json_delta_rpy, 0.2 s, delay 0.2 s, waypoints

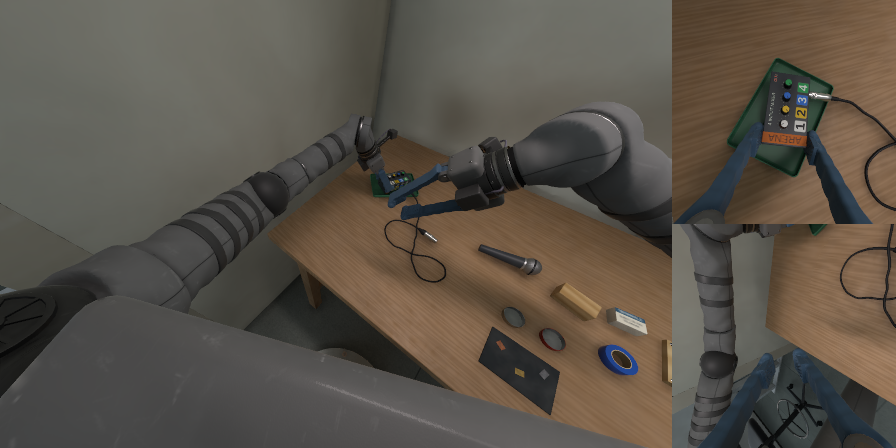R 416 -39 1071, 11 66 -74, -1 -74 -67, 27. L 735 -5 841, 23 -42 -88, -84 -54 3, 59. Camera 91 18 1417, 57 14 -81, 24 -97 0

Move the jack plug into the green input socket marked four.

{"right": {"position": {"x": 0.0, "y": 0.1, "z": 0.0}, "rotation": {"roll": -0.1, "pitch": 0.0, "yaw": 0.1}}, "left": {"position": {"x": -0.2, "y": 0.0, "z": 0.1}, "rotation": {"roll": 0.0, "pitch": -0.1, "yaw": 0.0}, "grip": 0.65}}
